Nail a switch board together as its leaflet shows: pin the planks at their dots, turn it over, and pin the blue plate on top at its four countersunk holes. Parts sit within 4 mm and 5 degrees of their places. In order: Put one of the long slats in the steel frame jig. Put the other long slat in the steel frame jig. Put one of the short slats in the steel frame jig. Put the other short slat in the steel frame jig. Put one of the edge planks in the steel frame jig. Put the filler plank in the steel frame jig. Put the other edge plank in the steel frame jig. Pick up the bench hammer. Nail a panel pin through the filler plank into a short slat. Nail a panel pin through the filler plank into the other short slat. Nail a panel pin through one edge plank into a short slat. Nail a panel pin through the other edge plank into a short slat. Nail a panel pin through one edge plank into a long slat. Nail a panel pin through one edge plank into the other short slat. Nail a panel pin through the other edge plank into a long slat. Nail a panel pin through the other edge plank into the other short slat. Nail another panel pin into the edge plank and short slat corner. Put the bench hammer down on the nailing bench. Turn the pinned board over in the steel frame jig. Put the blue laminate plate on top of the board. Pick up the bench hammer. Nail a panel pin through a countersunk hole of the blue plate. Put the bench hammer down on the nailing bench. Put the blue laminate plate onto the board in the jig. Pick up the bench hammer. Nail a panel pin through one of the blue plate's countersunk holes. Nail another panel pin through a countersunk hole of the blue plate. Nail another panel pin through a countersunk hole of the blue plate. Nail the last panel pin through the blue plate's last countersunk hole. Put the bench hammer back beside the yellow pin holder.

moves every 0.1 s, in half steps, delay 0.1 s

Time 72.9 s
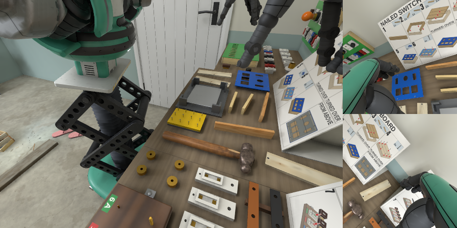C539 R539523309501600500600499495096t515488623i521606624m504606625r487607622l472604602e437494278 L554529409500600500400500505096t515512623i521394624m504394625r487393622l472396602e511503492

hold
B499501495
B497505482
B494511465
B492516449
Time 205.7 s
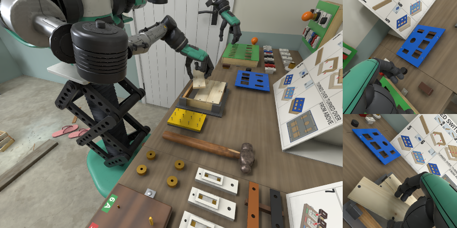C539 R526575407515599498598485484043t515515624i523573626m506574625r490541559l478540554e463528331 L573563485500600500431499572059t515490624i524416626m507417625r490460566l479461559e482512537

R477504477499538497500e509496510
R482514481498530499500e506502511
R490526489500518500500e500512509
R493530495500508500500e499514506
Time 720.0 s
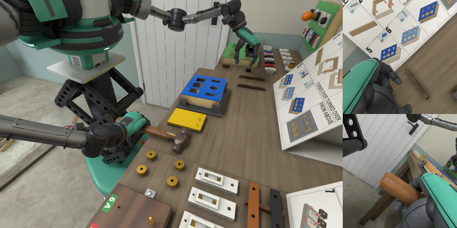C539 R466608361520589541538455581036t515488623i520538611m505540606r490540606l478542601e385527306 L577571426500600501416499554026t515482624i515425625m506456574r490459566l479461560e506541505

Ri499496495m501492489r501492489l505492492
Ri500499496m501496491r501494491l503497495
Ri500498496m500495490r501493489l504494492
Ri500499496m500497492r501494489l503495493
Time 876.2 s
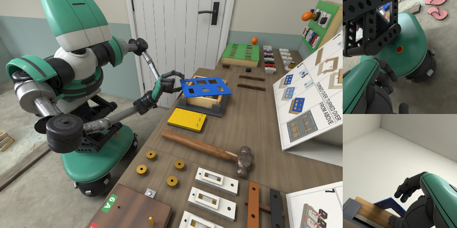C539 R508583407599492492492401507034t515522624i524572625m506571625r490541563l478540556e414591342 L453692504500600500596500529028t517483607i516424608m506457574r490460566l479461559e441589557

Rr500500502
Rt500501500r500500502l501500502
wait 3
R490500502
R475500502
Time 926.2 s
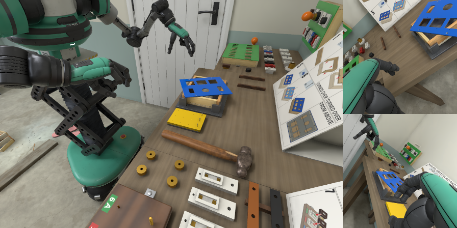C539 R459560355540587531569450552033t515523624i524571626m506571625r490541566l479539559e341531324 L509571460500600500408501539096t516512623i522392623m506394625r490460566l479461559e441566528

B512500499
B512501499
B512500500
B512500500
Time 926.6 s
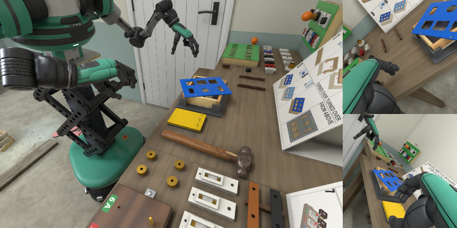C539 R463560353540587531569450552033t515523624i524571626m506571625r490541566l479539559e345531323 L513571458500600500408500539096t516512623i522392623m506394625r490460566l479461559e446566526

B512500500
B511501500
B511500500
B511500500
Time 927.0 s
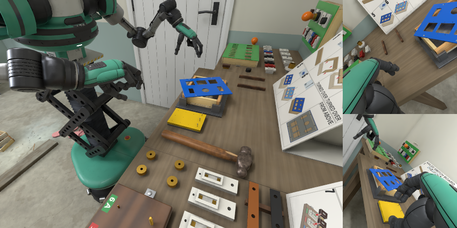C539 R468560352540587531569450552033t515523624i524571626m506571625r490541566l479539559e350531321 L518571457500600500408500539096t516512623i522392623m506394625r490460566l479461559e450566524

B511500500
B511500500
B510500499
B510500499
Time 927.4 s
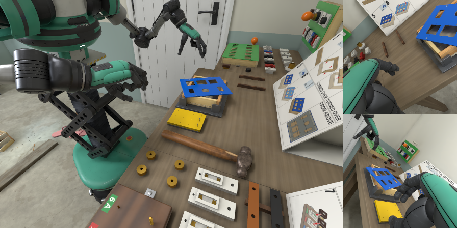C539 R472560350540587531569450552033t515523624i524571626m506571625r490541566l479539559e354531319 L522571455500600500408501539096t516512623i522392623m506394625r490460566l479461559e454566522

B509501500
B509500500
R500500500 B508500500
B508500500
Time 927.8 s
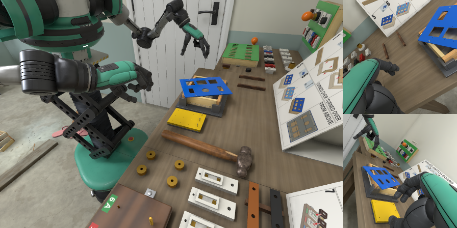C539 R475560349540587531569450552033t515523624i524571626m506571625r490541566l479539559e357531318 L525571453500600500408500539096t516512623i522392623m506394625r490460566l479461559e458566521

B508501500
B507500500
B506500500
B506500500
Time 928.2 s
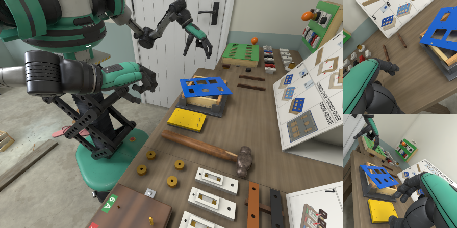C539 R478560347540587531569450552033t515523624i524571626m506571625r490541566l479539559e360531317 L528571452500600500408500539096t516512623i522392623m506394625r490460566l479461559e461566520

B505500500
B504500500
B503500500
B503500500
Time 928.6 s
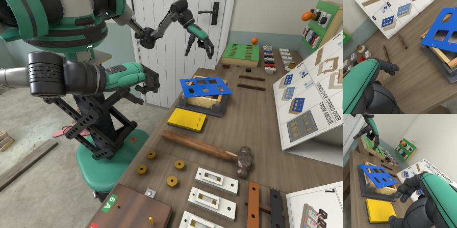C539 R480560347540587531569450552033t515523624i524571626m506571625r490541566l479539559e362531316 L530571451500600500408500539096t516512623i522392623m506394625r490460566l479461559e462566519

B503500500
hold
hold
B503500500
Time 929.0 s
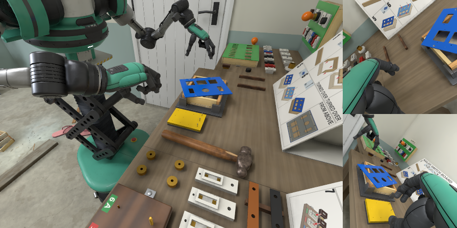C539 R481560346540587531569450552033t515523624i524571626m506571625r490541566l479539559e363531316 L531571451500600500408500539096t516512623i522392623m506394625r490460566l479461559e464566518

B510500500
B520500499
R506504496500500500500 B529501499
B534501499
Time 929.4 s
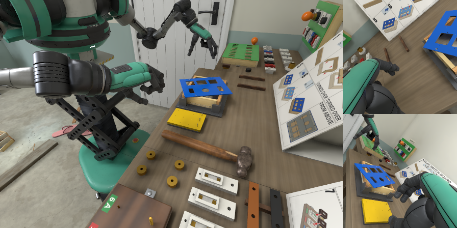C539 R484559344540586530569450552033t515523624i524571626m506571625r490541566l479539559e366531314 L535570449501600499408501539096t516512623i522392623m506394625r490460566l479461559e467566517

B535501500
R499498502 B531500500
L495496502500500500500 B525501500
B515500499
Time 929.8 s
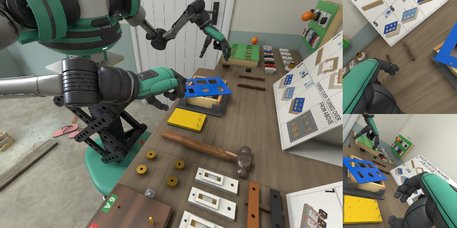C539 R498560339540587530569450552033t515523624i524571626m506571625r490541566l479539559e379531309 L548571444500600500408500539096t516512623i522392623m506394625r490460566l479461559e480566512

hold
hold
hold
hold
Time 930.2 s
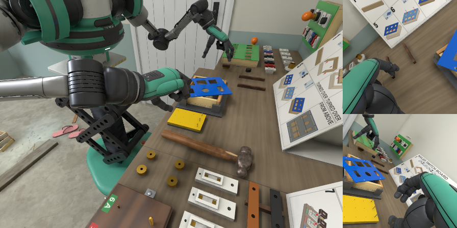C539 R499560338540586530569450552033t515523624i524571626m506571625r490541566l479539559e382531308 L550570443500600500408500539096t516512623i522392623m506394625r490460566l479461559e483566510

hold
hold
hold
hold
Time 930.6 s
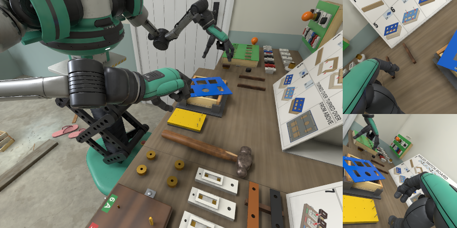C539 R500560338540586530569450552033t515523624i524571626m506571625r490541566l479539559e382531308 L550571443500600500408500539096t516512623i522392623m506394625r490460566l479461559e483566510

L495520498501500503500
L491544496502500505500
L487562494505500509500
L487564494505500509500
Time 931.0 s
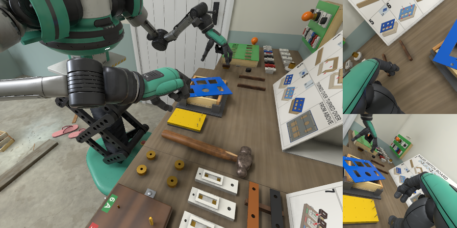C539 R500560338540586530569450552033t515523624i524571626m506571625r490541566l479539559e382531308 L549576442498600501408497539096t516512623i522392623m506394625r490460566l479461559e482567510

L487564494503500508500
L486562496504500506500
L490550498
L494534499
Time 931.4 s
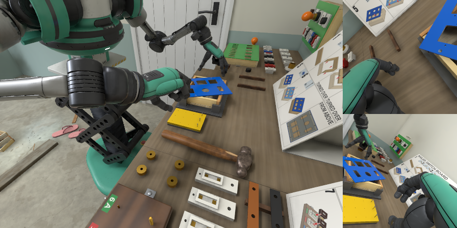C539 R500560338540586530569450552033t515523624i524571626m506571625r490541566l479539559e382531308 L546589442492600504408491539096t516512623i522392623m506394625r490460566l479461559e478570511

L497518501
hold
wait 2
L500502500499500502500
L501506503
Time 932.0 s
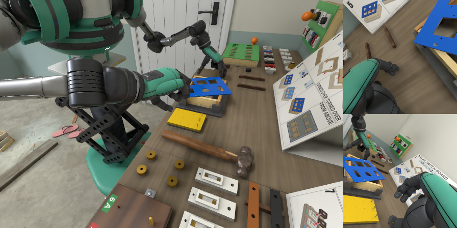C539 R500560338540586530569450552033t515523624i524571626m506571625r490541566l479539559e382531308 L545592442493600504408492539096t516512623i522392623m506394625r490460566l479461559e476571511

L499506502
L497504503
L492502503
L492504503
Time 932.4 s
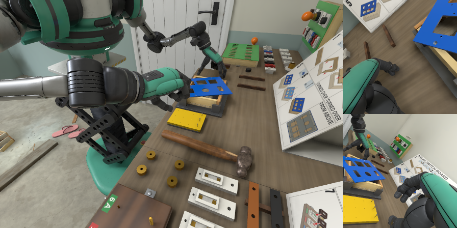C539 R500560338540586530569450552033t515523624i524571626m506571625r490541566l479539559e382531308 L545594442492600504408491539096t516512623i522392623m506394625r490460566l479461559e475571512

L492504503
L495502502
hold
L497502501
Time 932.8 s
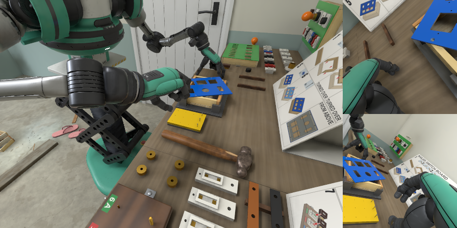C539 R500560338540586530569450552033t515523624i524571626m506571625r490541566l479539559e382531308 L544594442492600504408491539096t516512623i522392623m506393625r490460566l479461559e474571513

hold
hold
hold
hold
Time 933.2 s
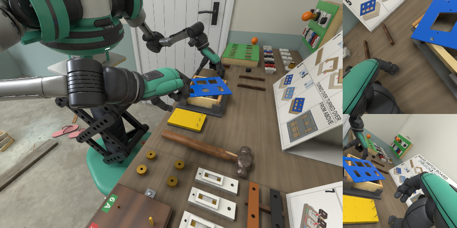C539 R500560338540586530569450552033t515523624i524571626m506571625r490541566l479539559e382531308 L544594443492600504408491539096t516512623i522392623m506392624r490460566l479461559e474571513

Li502502501m500502501
hold
hold
Lm500503501
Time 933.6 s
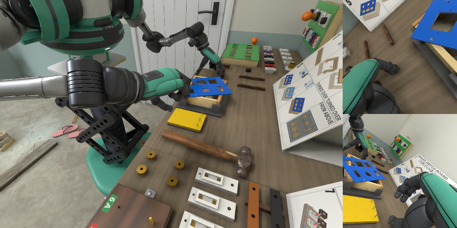C539 R500560338540586530569450552033t515523624i524571626m506571625r490541566l479539559e382531308 L543594443492600504408492539096t516512623i523393624m506392625r490460566l479461559e474571513

hold
L500498500
L500480500m501504501
L500456500
L500424500m501500500
L499406497m500498500
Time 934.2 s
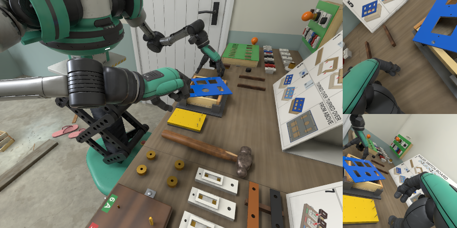C539 R500560338540586530569450552033t515523624i524571626m506571625r490541566l479539559e382531308 L543590443492600504408491539096t516512623i524394624m507396626r490460566l479461559e475570512

L495408482498510499500
L488428467498522499500
L485458454498532499500
L484482447498536499500
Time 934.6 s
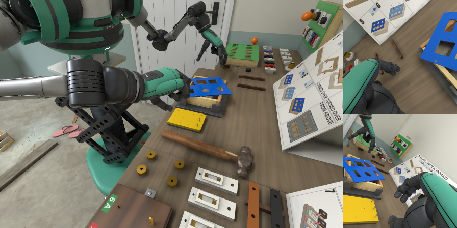C539 R500560338540586530569450552033t515523624i524571626m506571625r490541566l479539559e382531308 L542573439493600503411492545096t516512623i524394624m507394626r490460566l479461559e484567509

L481494444498538499500
L481496444496540498500
L481496444496540498500
L481496444496538498500
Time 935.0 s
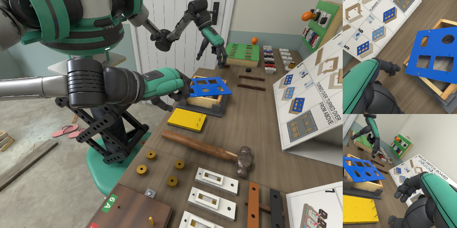C539 R500560338540586530569450552033t515523624i524571626m506571625r490541566l479539559e382531308 L539571428495600504426493567096t516512623i524394624m507394626r490460566l479461559e488566504

L483494444497538497500
L481496444496538498500
L481496444496538498500
L480496445496538498500
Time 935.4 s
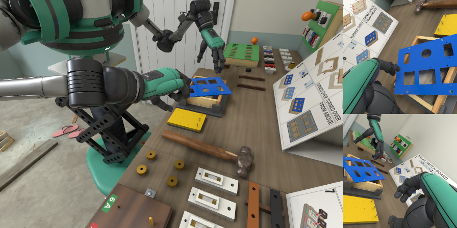C539 R500560338540586530569450552033t515523624i524571626m506571625r490541566l479539559e382531308 L535570417497600504447495585096t516512623i524394624m507394626r490460566l479461559e491566498

L482496446495538498500
L482496446495536498500
L483496449496534498500
L485496454498532499500
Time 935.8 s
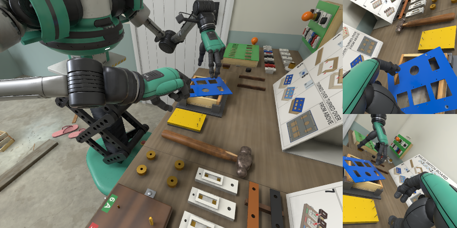C539 R500560338540586530569450552033t515523624i524571626m506571625r490541566l479539559e382531308 L532569406499600502471498596096t516512623i524394624m507394626r490460566l479461559e494565491

L487498464498524499500
L492498474498516499500
L495498487498508499500
L497498497498504499500
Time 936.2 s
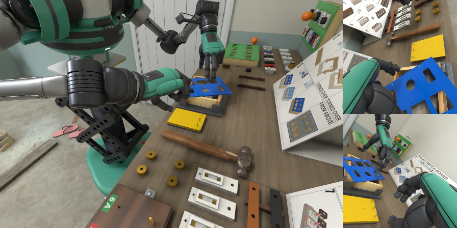C539 R500560338540586530569450552033t515523624i524571626m506571625r490541566l479539559e382531308 L529569398500600501488499599096t516512623i524394624m507394626r490460566l479461559e497564485

hold
hold
hold
Lm499501500
Li498500500m498517499
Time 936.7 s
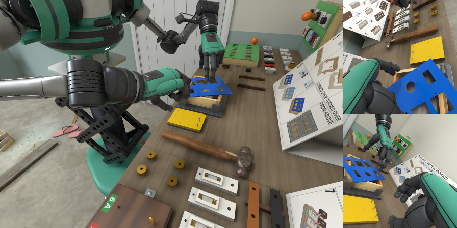C539 R500560338540586530569450552033t515523624i524571626m506571625r490541566l479539559e382531308 L529569397500600500490500600096t516512623i524394624m507394626r490460566l479461559e497564485

L500500500i495500500m498546485
Li493501500m500557461
Li494501500m501540454
Lm502516465
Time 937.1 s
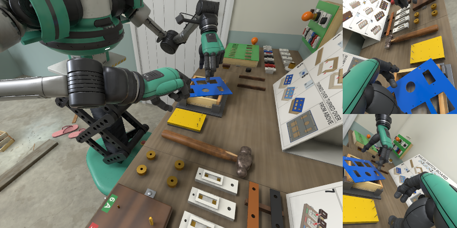C539 R500560338540586530569450552033t515523624i524571626m506571625r490541566l479539559e382531308 L529569397500600500490500600080t516512623i519394624m505440609r490460566l479461559e497564485

hold
hold
hold
L500504500t499495501i499505501
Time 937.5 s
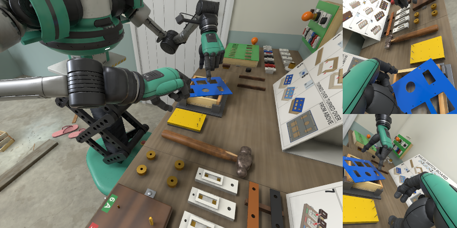C539 R500560338540586530569450552033t515523624i524571626m506571625r490541566l479539559e382531308 L529569397500600500490500600072t516512623i516395624m507456575r490460566l479461559e497564485

L500508500t499489501i499511501
L500512500t500489501i500512501
L500512500t500487500i500512500
L499514502t500488500i500513500
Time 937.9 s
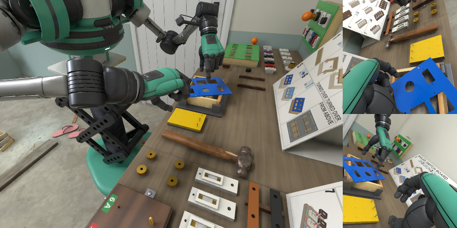C539 R500560338540586530569450552033t515523624i524571626m506571625r490541566l479539559e382531308 L529571397500600500490500600054t515501624i515407625m507456575r490460566l479461559e496564485

L499514502t500488500i500513500
L500514500t500487500i500511500
L500512500t500493500m500500499
L500510500t500501500i500501500m499500500
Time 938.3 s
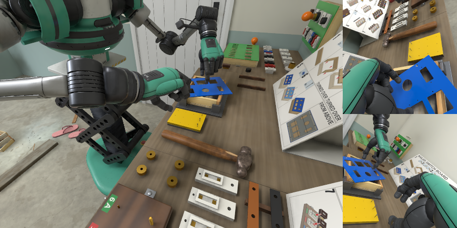C539 R500560338540586530569450552033t515523624i524571626m506571625r490541566l479539559e382531308 L529574397500600500490500600031t515486624i515422625m507456575r490460566l479461559e495565486

L500508500t500498500i500501500
L500508500t501495499i501507499m500500499
L500506500t501483497i502518497m500500497r500500498l500500498
Lt500499500i500500501m501500500r500500501l501500500
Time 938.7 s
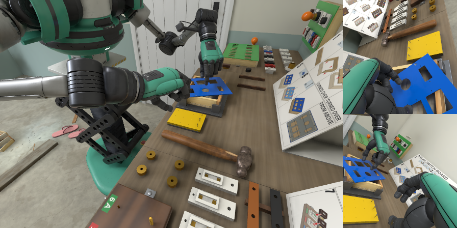C539 R500560338540586530569450552033t515523624i524571626m506571625r490541566l479539559e382531308 L529576397500600500490500600025t515482624i516427625m506456574r490460566l479461559e495566487

Li499493501m500500501l500500501
Li499490501m500500502l500500501
hold
hold
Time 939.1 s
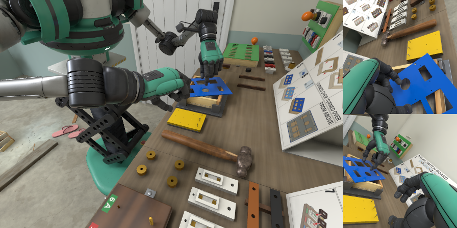C539 R500560338540586530569450552033t515523624i524571626m506571625r490541566l479539559e382531308 L529576397500600500490500600027t515482624i515424625m506456574r490460566l479461560e495566487

L499514502
L499530502501500498500
L499536502
L499530502
L499518502
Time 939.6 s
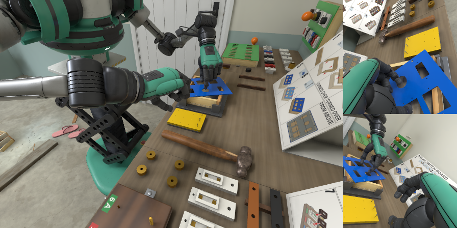C539 R500560338540586530569450552033t515523624i524571626m506571625r490541566l479539559e382531308 L529580397501600501490500600027t515482624i515424625m506456574r490460566l479461560e493567488

hold
hold
hold
Lt500494500i500505500
Li500510500
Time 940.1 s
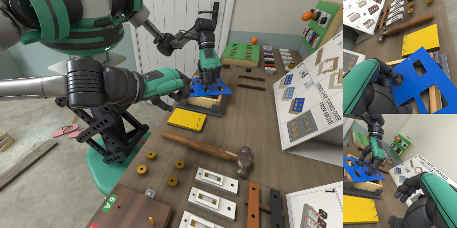C539 R500560338540586530569450552033t515523624i524571626m506571625r490541566l479539559e382531308 L529583398501600500490500600027t515482624i515424625m506456574r490460566l479461560e492568489

Li500504500
Lt500496500i500504500
Lt500498500
Lt501492498i501509498m500500498r500500498l500500499
Lt501486496i502515496m500500497r500500497l501500497
Lt501484496i502517496m500500497
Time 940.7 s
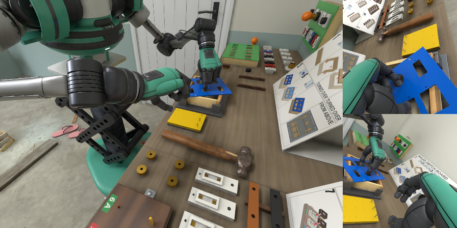C539 R500560338540586530569450552033t515523624i524571626m506571625r490541566l479539559e382531308 L529583398501600500490500600018t515476624i515431625m506456574r490460566l478461559e492568489

Lt501484496i502517496m500500497r500500497l501499497
Lm500500497r500500497
Li502516495m500500497l500500498
Lm500500497r500500497l500500498
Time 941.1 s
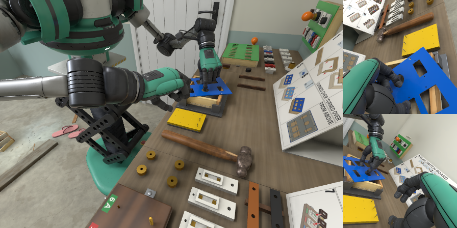C539 R500560338540586530569450552033t515523624i524571626m506571625r490541566l479539559e382531308 L529583398501600500490500600016t515476624i516433625m506456570r491460562l479460556e492568489

hold
L498498499t501483496m500500497r499500497l500499498
L501486498500496500500
L501476498500488500500m500500497r500499498l500499498
L503478499500476500500
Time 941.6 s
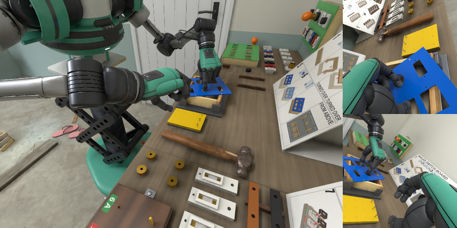C539 R500560338540586530569450552033t515523624i524571626m506571625r490541566l479539559e382531308 L529582397501600500489500599016t515476624i516433625m506456565r490460558l479459553e492568488

L503490499500468500500
L503498499500462500500m500499499r499499499l500499499
L502500501500462500500
L502500501500462500500
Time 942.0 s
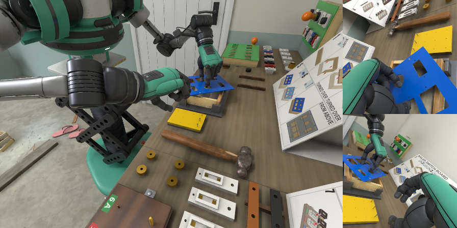C539 R500560338540586530569450552033t515523624i524571626m506571625r490541566l479539559e382531308 L529579397501600501469500595016t515476624i515433625m506456563r490459557l478459551e491569488

L503500499500462500500r500498499
L503498499500462500500
L503498499500462500500
L503498499500462500500
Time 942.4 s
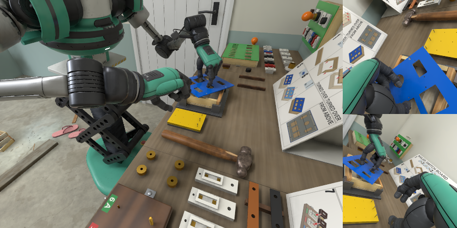C539 R500560338540586530569450552033t515523624i524571626m506571625r490541566l479539559e382531308 L530580397500600501445500584017t515476624i515433625m506455563r490457556l478458551e489571486

L502500501501462498500
L502500501501462498500
L503500499500462500500
L504498500500462500500
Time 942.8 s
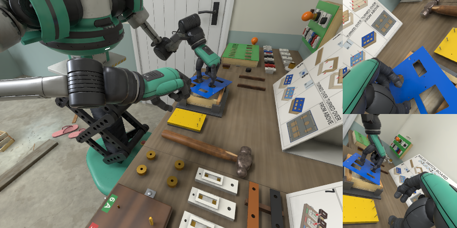C539 R500560338540586530569450552033t515523624i524571626m506571625r490541566l479539559e382531308 L531580397501600500425500566017t515476624i515433625m506455563r490457556l478458551e488572483

L503500499500462500500
L502500501500468500500
L502500501500474500500
L502498501
